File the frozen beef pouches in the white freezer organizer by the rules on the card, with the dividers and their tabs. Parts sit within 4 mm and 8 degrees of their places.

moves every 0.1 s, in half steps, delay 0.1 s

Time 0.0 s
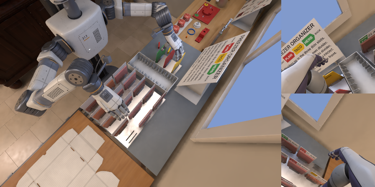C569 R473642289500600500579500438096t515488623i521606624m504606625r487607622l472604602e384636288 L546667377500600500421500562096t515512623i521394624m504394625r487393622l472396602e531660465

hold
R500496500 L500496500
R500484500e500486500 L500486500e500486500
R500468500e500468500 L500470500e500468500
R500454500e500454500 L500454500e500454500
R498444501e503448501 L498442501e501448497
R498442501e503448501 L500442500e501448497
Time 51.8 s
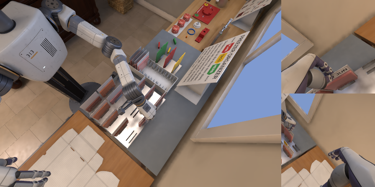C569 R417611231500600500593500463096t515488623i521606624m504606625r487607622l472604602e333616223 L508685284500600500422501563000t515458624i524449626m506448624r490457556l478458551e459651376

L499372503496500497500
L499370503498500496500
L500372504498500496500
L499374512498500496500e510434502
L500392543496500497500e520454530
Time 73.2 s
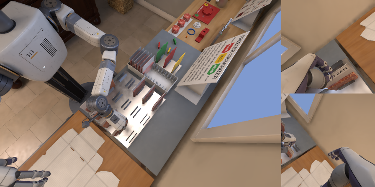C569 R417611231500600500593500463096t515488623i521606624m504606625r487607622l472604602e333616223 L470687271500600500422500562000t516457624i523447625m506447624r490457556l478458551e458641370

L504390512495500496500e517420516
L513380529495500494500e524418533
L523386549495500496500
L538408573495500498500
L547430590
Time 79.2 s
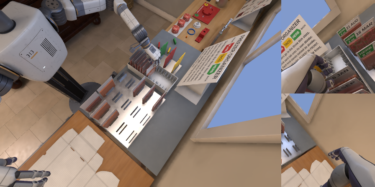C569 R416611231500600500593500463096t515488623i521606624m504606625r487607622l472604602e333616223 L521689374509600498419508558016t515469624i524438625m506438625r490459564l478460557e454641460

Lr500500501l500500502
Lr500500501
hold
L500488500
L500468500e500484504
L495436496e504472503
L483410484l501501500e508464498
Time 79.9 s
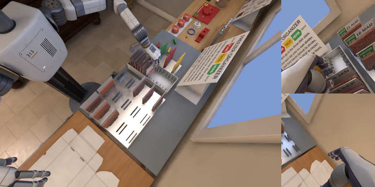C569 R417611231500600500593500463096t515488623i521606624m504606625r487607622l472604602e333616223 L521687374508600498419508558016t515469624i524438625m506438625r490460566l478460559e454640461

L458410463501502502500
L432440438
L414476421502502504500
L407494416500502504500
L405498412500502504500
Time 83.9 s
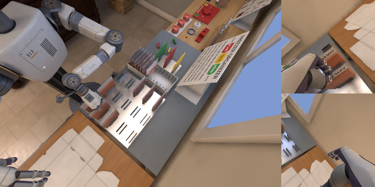C569 R417611231500600500593500463096t515488623i521606624m504606625r487607622l472604602e333616223 L435689298500600500424500565000t516457623i523446624m508447625r490460563l479461557e463647383

Lr500500497l501499498
Lt506461475i495519490r500500497l500500498
L498498501r500500497l500500498
hold
Lr500499498l500499498
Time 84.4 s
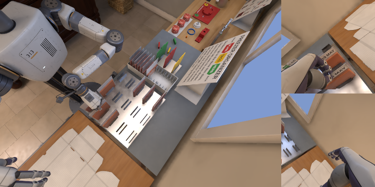C569 R417611231500600500593500463096t515488623i521606624m504606625r487607622l472604602e333616223 L435689298500600500424500565000t515457623i523446624m506447625r491460559l479461553e463648383

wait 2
L500496500r499499498l500499499
L500490500
L500472500
L498450501499500498500r500498499l500499500
L502416504495500496500e508454494
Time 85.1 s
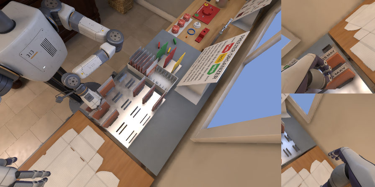C569 R417611231500600500593500463096t515488623i521606624m504606625r487607622l472604602e333616223 L435688298500600500424500565000t515457623i523446624m506447625r490458556l478459551e463647383

L507390510495500496500e513436500
L524378521495500496500e517430516
L543386534495500496500e525416543
Re500500500 L564406550e528424576
L582430563495498498500e527444599
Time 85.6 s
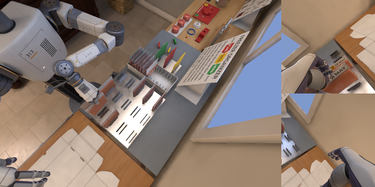C569 R416611231500600500593500463096t515488623i521606624m504606625r487607622l472604602e333616223 L438664301504600496424505565000t516457623i523446624m506448625r490457556l478458551e467633386

Re494494501 L592454572
L600472579496498502500
L602480580
L602486580499500503500e497524616
L604486579498500501500e490526607
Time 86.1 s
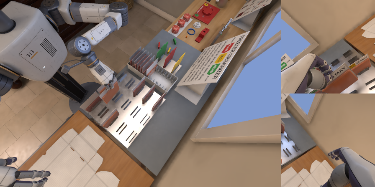C569 R416611231500600500593500463096t515488623i521606624m504606625r487607622l472604602e333616223 L460653318503600493423507564000t516457623i523446624m506448625r490457556l478458551e471626412

L602486580496498502500t505462475e484516603
L601486578496498502500
L601484578
L602486580498500501500
L602486580496498502500
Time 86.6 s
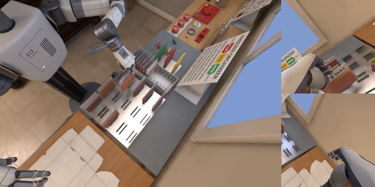C569 R417611231500600500593500463096t515488623i521606624m504606625r487607622l472604602e332615223 L484650337502600491423507563000t515457623i523446624m506448625r490457556l478458551e467630436

L602486580
L601486578496498502500
L601488578
L601496576496500502500t505462476m498523484
L594520573
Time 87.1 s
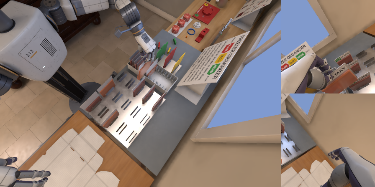C569 R417611231500600500593500463096t515488623i521606624m504606625r487607622l472604602e332615223 L509647355500599489422507563000t515457623i523446624m506447625r490457556l478458551e462631449

L586546566498498501500
L563576551e488522520
L539590532e487528518
L517582516500500500500e488526515
L506554503
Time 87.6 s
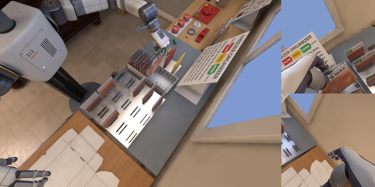C569 R417611231500600500593500463096t515488623i521606624m504606625r487607622l472604602e333616223 L527659369499599488422507562000t515457623i523446624m506448625r490457556l478458551e459635454

L500526500
hold
hold
hold
L495508507495510498500
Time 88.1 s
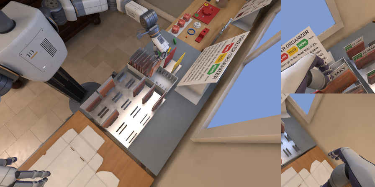C569 R417611231500600500593500463096t515488623i521606624m504606625r487607622l472604602e333616223 L527667370499599487422507562000t515457623i523446624m506448625r490457556l478458551e458638454

L491520514491518496500
L496528518492516497500
L501528515
L506528511
L506528508
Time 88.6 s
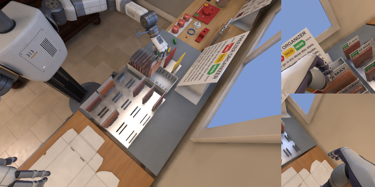C569 R416611231500600500593500463096t515488623i521606624m504606625r487607622l472604602e333616223 L527671372499599483428511568000t515457623i523446624m506448625r490457556l478458551e456640458

L505528506
L503526505502500499500
L501518502
L500506500
Lt504463476
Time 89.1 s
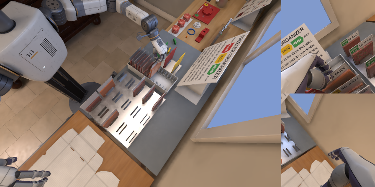C569 R416611231500600500593500463096t515488623i521606624m504606625r487607622l472604602e333616223 L528678374500599484428511568000t515457623i523446624m506448625r490457556l478458551e455642458

hold
hold
L491516491508500494500
L485534483512500489500
L482548478514502488500
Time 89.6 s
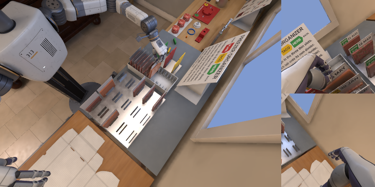C569 R417611231500600500593500463096t515488623i521606624m504606625r487607622l472604602e333616223 L527680373502599487428511569000t515457623i523446624m506448625r490457556l478458551e455643458

L486546482511500490500
L493536490
L495528496t502471484i497515493m498518488
L502512499t500489496i499505498m500507497
Lt500501500i501499500m500499500
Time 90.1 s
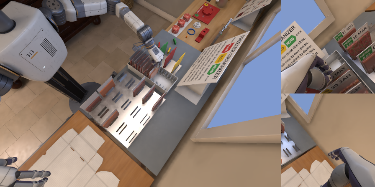C569 R417611231500600500593500463096t515488623i521606624m504606625r487607622l472604602e333616223 L525689370507599493429510569000t515457623i522446625m507448625r490457556l478458551e455646457

Lt500503500i501497500m499497500
L501500497t500504500i500495500m499495500
Lt500508500i500492500m500492499r500502504l501502503
Li501495501m500494500r500501503l500501503
Lt500505501i501499501r500502506l500502505
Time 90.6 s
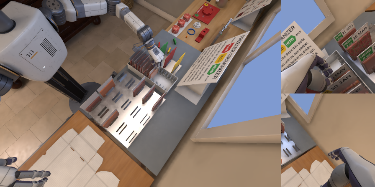C569 R416611231500600500593500463096t515488623i521606624m504606625r487607622l472604602e333616223 L525689370507599492429510569010t515465624i523438625m506440625r490458558l479459553e455646456

Lr500501504l500501503
Li500501500r500500504
L501502502t500501500r500500502l500500502
Lr500500502
Lr500500502
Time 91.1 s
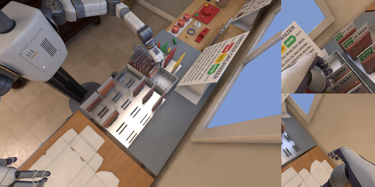C569 R416611231500600500593500463096t515488623i521606624m504606625r487607622l472604602e333616223 L525689370507599492429510569014t515468624i524439626m506438625r490459564l478460557e455646456

Lr500500502l501500501
Lr500501501l501500501
Lr500501501
L500488500l500501501
L500468500
L495436494e507472501
L487410484
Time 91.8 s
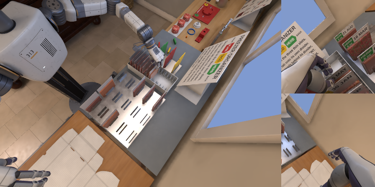C569 R417611231500600500593500463096t515488623i521606624m504606625r487607622l472604602e333616223 L525687370507599492429510569015t515468624i524439626m506438625r490460566l478461559e455646456

L466410461503500501500
L443440433
L424472411504498503500
L420492402502496504500
L419498400502496504500e529500440
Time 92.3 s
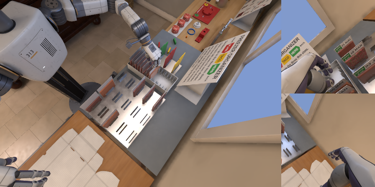C569 R416611231500600500593500463096t515488623i521606624m504606625r487607622l472604602e333616223 L516672359507600494428509569015t515468624i524439626m506438625r490460566l478461560e459640452

L418500403502496504500
L416500404504498503500
L415500402504498503500
L418500403504498503500
L417500401502496504500
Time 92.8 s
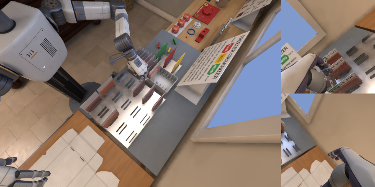C569 R416611231500600500593500463096t515488623i521606624m504606625r487607622l472604602e333616223 L496671336505600496426506567015t515468624i524439626m506438625r490460566l478461560e466642436

L418500403502496504500
L417500401502496504500e511496391
L418498403504498503500
L417498401504498503500
L415504402502498504500
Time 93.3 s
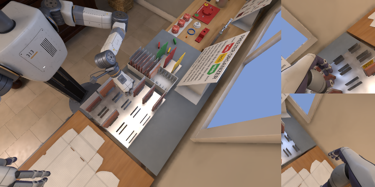C569 R416611231500600500593500463096t515488623i521606624m504606625r487607622l472604602e333616223 L477671313502600498424503565015t515468624i524439626m506438625r490460566l478461560e469642411

L418508403502496504500
L422522410e474502394
L427536416
L443542433
L460538453
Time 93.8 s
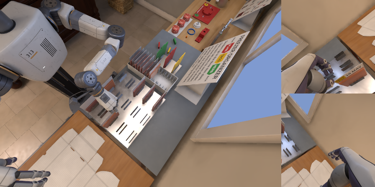C569 R416611231500600500593500463096t515488623i521606624m504606625r487607622l472604602e333616223 L458675290500600500423500563015t515468624i524439626m506438625r490460566l478461560e464643385

L480524474
L491512491
hold
hold
hold
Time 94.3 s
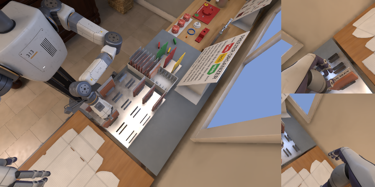C569 R416611231500600500593500463096t515488623i521606624m504606625r487607622l472604602e333616223 L452680284500600500423500564015t515468624i524439626m506438625r490460566l478461560e461646378

L504520500500498500500
L507538501500496500500t500495500i500506500m500505500
L507550501
L503542501t500495500i500506500m500505500
L500526500t500496500i500506500m500505500
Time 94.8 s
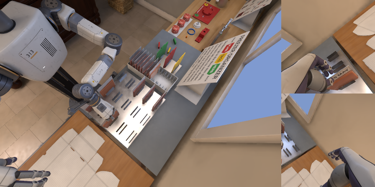C569 R416611231500600500593500463096t515488623i521606624m504606625r487607622l472604602e333616223 L453687284500600500422500562006t515464624i524444626m506443625r490460566l478461560e460649378

Lt500496500i500505500m500505500
Lt500496500m500505500
Lt500499500i499503499m500500499
Lt502482493i497510496m500507496r500500498l501499499
Lt505466482i495518492m499514491r500500497l501500497
Lt507457472i493523487m498520487r500500497l501500497
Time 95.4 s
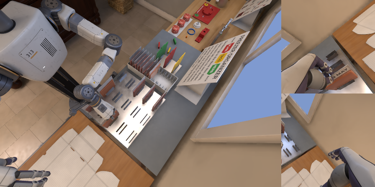C569 R416611231500600500593500463096t515488623i521606624m504606625r487607622l472604602e333616223 L453689284500600500422500562000t515461625i524449626m506448625r490460566l479461559e460650379

Lt507459473i493524487r500500497l501500497
Lr500500497
Lr500500497l500500498
Lr500500497l500500498
hold
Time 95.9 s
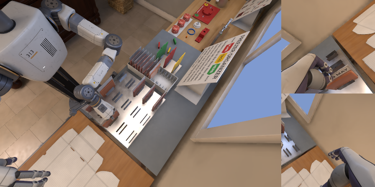C569 R417611231500600500593500463096t515488623i521606624m504606625r487607622l472604602e333616223 L453689284500600499422500562000t515459623i524449626m506448624r490460561l479461555e460651379

Lr500499497l500499498
hold
hold
L500496500r499499499l500499499
L498492501
L498472501e505480497
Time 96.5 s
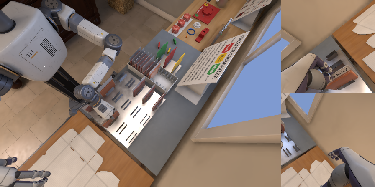C569 R417611231500600500593500463096t515488623i521606624m504606625r487607622l472604602e333616223 L453689284500600499422500562000t515459623i524449626m506448624r490459557l479459552e460651379

L498450501499500498500r500498499l500499499e509468495
L501414502498500496500
L503388505498500496500
L512372514495500496500
L523378526495500496500
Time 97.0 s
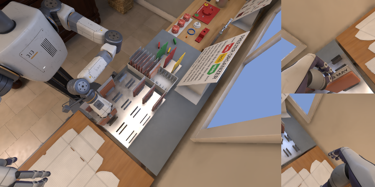C569 R417611231500600500593500463096t515488623i521606624m504606625r487607622l472604602e333616223 L453672284502600498422503562000t515459623i524449626m506448624r490457556l478458551e462643378

L543392543496500497500e525448543
L558406560496500497500e528454562
L573432575497500499500e530468584
L580454585496500500500
L586476591496500502500
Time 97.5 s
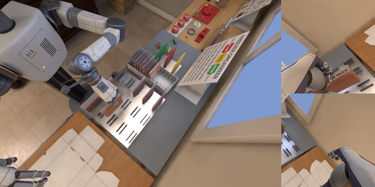C569 R416611231500600500593500463096t515488623i521606624m504606625r487607622l472604602e332616223 L466650297504600494422507562000t515458623i524449626m506448624r490457556l478458551e467632388

L588488592
L589498593499502503500
L589500593497500504500
L590502595
L589500593496500502500e492506592
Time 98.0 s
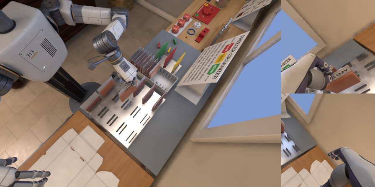C569 R416611231500600500593500463096t515488623i521606624m504606625r487607622l472604602e333616223 L487648319502600492422507562000t515458623i524449626m506448624r490457556l478458551e470634413

L588500592e488502590
L588500592496500502500
L589500593
L589500593496500502500
L591500592
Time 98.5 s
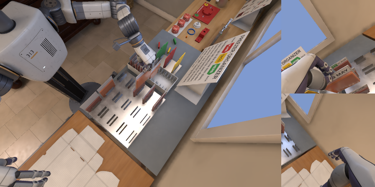C569 R416611231500600500593500463096t515488623i521606624m504606625r487607622l472604602e333616223 L508648341501599490422507562000t515458623i524449626m506448624r490457556l478458551e467636433

L591504592496500502500
L585518589
L579538583498500501500
L561564565498500501500e484518531
L541584544
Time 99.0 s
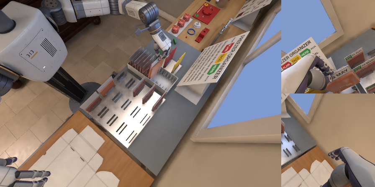C569 R416611231500600500593500463096t515488623i521606624m504606625r487607622l472604602e333616223 L528653362500599488422507562000t515458623i524449626m506448624r490457556l478458551e464638444

L520576521
L506554508
L500524500
hold
hold
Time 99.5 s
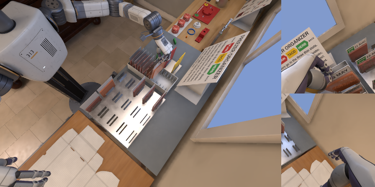C569 R417611231500600500593500463096t515488623i521606624m504606625r487607622l472604602e333616223 L532667366499599487422507562000t515458623i524449626m506448624r490457556l478458551e461643447

hold
L497508508498494501500
L497518515497488499500
L500528518497488499500
L503528514
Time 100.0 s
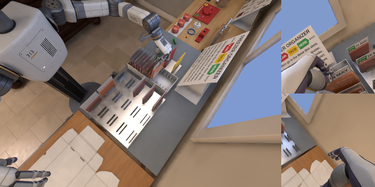C569 R417611231500600500593500463096t515488623i521606624m504606625r487607622l472604602e333616223 L532669368500599486419508558000t515458623i524449626m506448624r490457556l478458551e460644449

L506528511
L507528510
L505528506502500499500
L503526505t507460475i492524487m498520488
L501516502
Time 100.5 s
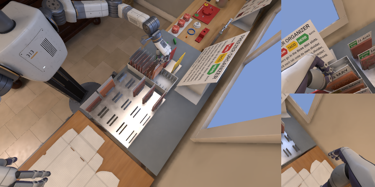C569 R417611231500600500593500463096t515488623i521606624m504606625r487607622l472604602e333616223 L533676370501599486418508557000t515458623i524449626m506448624r490457556l478458551e458647451

hold
hold
hold
L491516491508500494500
L485534483515498485500
L482548478517500485500
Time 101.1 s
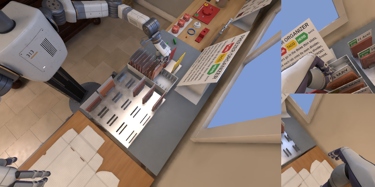C569 R417611231500600500593500463096t515488623i521606624m504606625r487607622l472604602e333616223 L533678370502599488418509557000t515459623i524449626m506448625r490457556l478458551e458648451

L486546482512500489500
L493538490
L495528496t505468483i494519491m498516491
L500514500t501488496i498507498m499506498
L501504497t500501500i500499500m500499500
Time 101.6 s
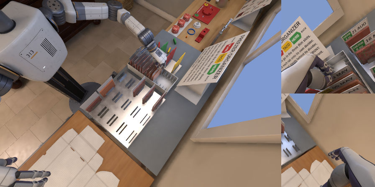C569 R417611231500600500593500463096t515488623i521606624m504606625r487607622l472604602e333616223 L531688367509599497419510558000t515459623i524449626m507448625r490457556l478458551e457651449

Lt500503500i500497500m500497500
Lt500504499i501494500m500495499
L502500499t501507500i501486500m500491500r500502504l500502504
Lt500507500i500487499r500501503l500501503
Li499493499r500502507l501502505
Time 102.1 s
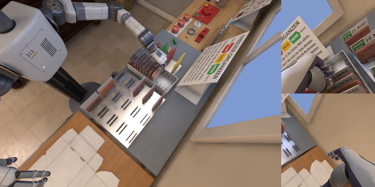C569 R417611231500600500593500463096t515488623i521606624m504606625r487607622l472604602e333616223 L531689367509599496419510558007t515465624i524444626m506442625r490458557l478459552e457652449

Lt500501500i499500500m500499500l500500503
L500496500r500500504l500500503
L500480500r500500502l500500502
L497456499r500500502e506478503
L489424497t500499500l501500501e509466504
